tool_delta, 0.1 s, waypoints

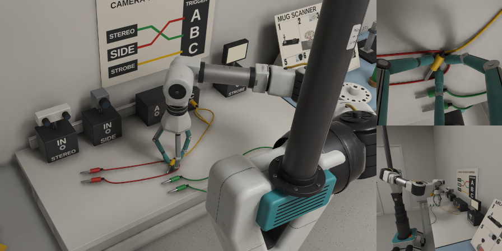R 22 980 993, 0 100 0, 95 0 -31, 20, tips 0 -17 199, 14 8 199, -14 8 199. Camera 995, 4 64 77, 100 -7 0

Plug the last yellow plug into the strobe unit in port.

R500500506500499499495t500499500i496497500m504498500
